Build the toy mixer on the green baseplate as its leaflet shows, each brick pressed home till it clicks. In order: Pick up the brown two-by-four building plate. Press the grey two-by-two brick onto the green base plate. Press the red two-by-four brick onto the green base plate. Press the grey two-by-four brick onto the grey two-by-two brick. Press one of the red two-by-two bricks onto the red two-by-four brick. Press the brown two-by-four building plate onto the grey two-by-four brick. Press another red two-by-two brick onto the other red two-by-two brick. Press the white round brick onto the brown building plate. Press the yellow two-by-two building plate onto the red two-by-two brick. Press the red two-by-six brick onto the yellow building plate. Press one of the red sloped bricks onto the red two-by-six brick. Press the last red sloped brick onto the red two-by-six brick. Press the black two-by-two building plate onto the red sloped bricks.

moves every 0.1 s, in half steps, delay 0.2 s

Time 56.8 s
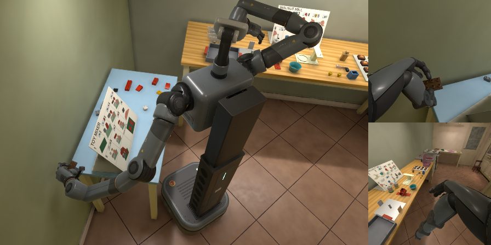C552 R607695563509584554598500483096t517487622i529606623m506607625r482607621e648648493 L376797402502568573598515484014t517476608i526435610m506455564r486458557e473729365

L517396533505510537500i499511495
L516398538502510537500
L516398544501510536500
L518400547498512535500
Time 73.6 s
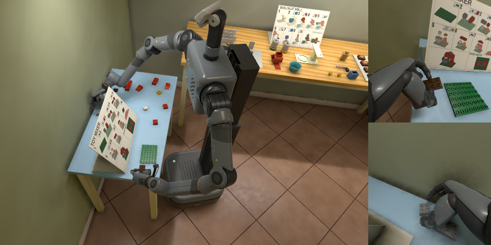C552 R381823524506584447400504496030t517514624i526577625m506544575r487540567e469726565 L463821411502567574599487510014t518475608i526434610m506455564r486457557e556735364

R500524500t499504500i499495500
R500512500500500500500t500504500i500494500
R500504500t500504500i499494500
Rt500504500i499494500
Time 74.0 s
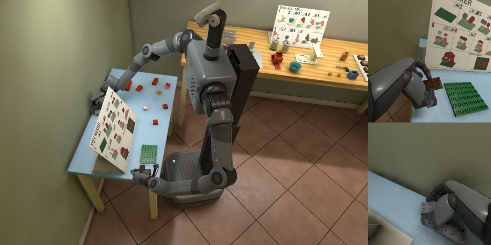C552 R379829523508585448400504493024t517518624i526571625m506544575r487540567e468732556 L464821411502567574599487510014t518475608i526434610m506455564r486457557e556735364

Rt500504500i499494500
Ri500496498
Rt501510498i499491496m500500497r500500498
R501498502t502516497i499486495r500500497
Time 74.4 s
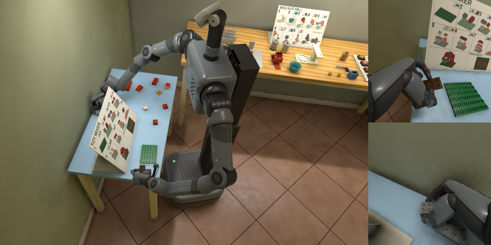C552 R379829523508585448400505493018t517520624i525566626m506544575r487540567e468732556 L464821411502567575599487510014t518475608i526434610m506455564r486457557e556735364

R506476501t502516496m500500497r500500497
R513454503500498500500t502516496i499485495m500500497r500500497
R528450515497494500500i499485495m500500497r500500497
R548462530497486500500m500500497r500500497
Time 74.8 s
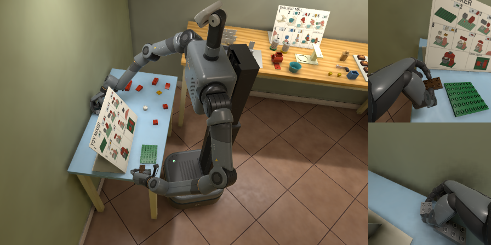C552 R380828523508585448400505493016t516522623i525564624m506544572r487540564e468730559 L463821411502567575599487510014t518475608i526434610m506455564r486457557e556735364

R569472539497480500500m500500497r500500497
R583476540496478498500
R593482537496478498500t504515497m500500497r500501497
R594482531496478498500
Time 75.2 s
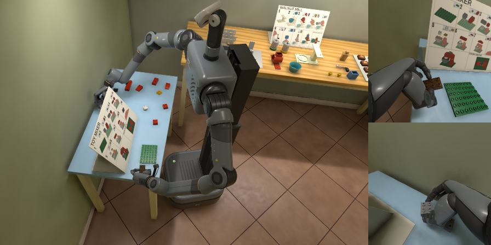C552 R389819528512585448401504484016t515522623i525564624m506544568r487540560e472720574 L464821411502567575599487510014t518475608i526434610m506455564r486457557e556735364

R596480527499476498500m500500497
R596476521499476498500m500501498r500501499
R600476510499476498500
R602476501499476498500
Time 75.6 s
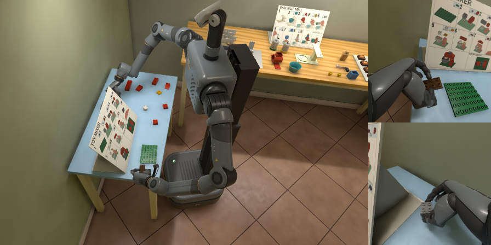C552 R410814535521584450405505468016t516522623i525564624m506544565r487541557e481712587 L464821411502567575599487510014t518475608i526434610m506455564r486457557e556735364

R600478489500476500500
R597482476500478500500
R593484462500478500500
R587486448500478500500
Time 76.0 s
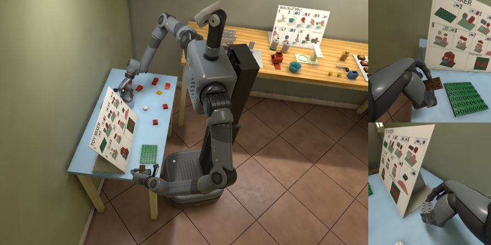C552 R431809536530584454412505452016t516522623i525564624m506545564r487542557e490703594 L464821411502567575599487510014t518475608i526434610m506455564r486457557e556735364

R580492433503478500500
R572496421503480500500 Lt500498500i499508496
R560500416503482500500
R551504411502482499500
